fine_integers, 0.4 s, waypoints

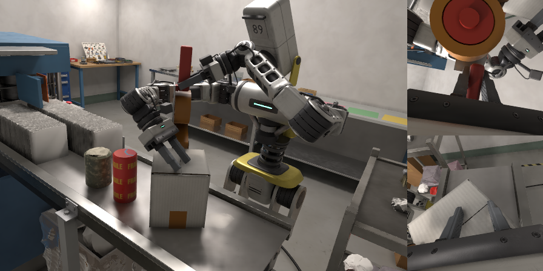R 516 -9 190, -21 71 -67, 96 28 0, 46. L 409 -126 372, 63 -60 -50, 69 73 -1, 22. Base. Camera 1035 467 541, -74 -58 -36, -64 76 10
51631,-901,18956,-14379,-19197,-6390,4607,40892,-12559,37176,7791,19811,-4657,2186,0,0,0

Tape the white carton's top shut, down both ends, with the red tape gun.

51732,-1071,18282,-14483,-19284,-6279,4607,42460,-10938,37044,7443,20056,-5396,11,-5,-6,-3
